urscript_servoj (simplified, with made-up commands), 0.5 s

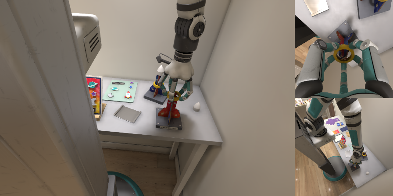R joints 64 39 125 0 15 37, 232 -360 1005, 0 0 -100, -18 -98 0, 53, tips 0 -34 147, 33 -11 146, 21 28 146, -20 28 146, -32 -10 146. Torso joints 921. Base. Camera -218 -194 1333, 78 -10 -61, -7 -99 7
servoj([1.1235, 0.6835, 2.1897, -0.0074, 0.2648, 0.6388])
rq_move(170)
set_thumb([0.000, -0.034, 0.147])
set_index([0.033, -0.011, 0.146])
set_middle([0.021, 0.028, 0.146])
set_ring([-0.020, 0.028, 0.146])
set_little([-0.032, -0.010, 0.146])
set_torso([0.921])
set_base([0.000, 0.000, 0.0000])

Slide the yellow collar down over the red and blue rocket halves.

servoj([1.1192, 0.8484, 2.1209, -0.0108, 0.1705, 0.6466])
rq_move(194)
set_thumb([0.000, -0.025, 0.143])
set_index([0.021, -0.007, 0.142])
set_middle([0.012, 0.017, 0.142])
set_ring([-0.011, 0.018, 0.142])
set_little([-0.021, -0.006, 0.142])
set_base([0.000, 0.000, 0.0001])
